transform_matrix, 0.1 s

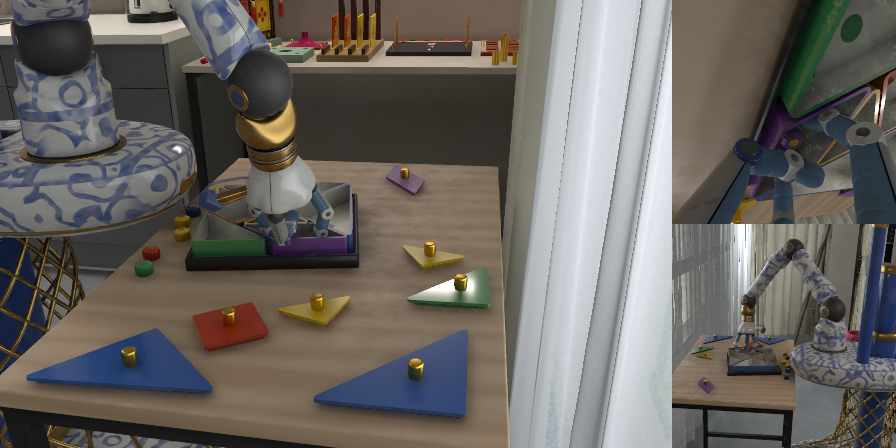R 441 -114 25, 0 32 -95, -3 95 32, 38, tips 0 26 109, 24 14 147, -24 13 146. Base. Camera 679 -902 409, -20 90 -40, 98 20 -3
matrix: -1.000 -0.028 0.000 0.441 -0.027 0.945 0.325 -0.114 -0.009 0.325 -0.946 0.025; gripper: 0.038; thumb: 0.000 0.026 0.109; index: 0.024 0.014 0.147; middle: -0.024 0.013 0.146
base: 0.000 0.000 0.000

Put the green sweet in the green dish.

matrix: -1.000 -0.028 0.000 0.441 -0.027 0.945 0.325 -0.114 -0.009 0.324 -0.946 0.025; gripper: 0.034; index: 0.022 0.012 0.147; middle: -0.020 0.012 0.147
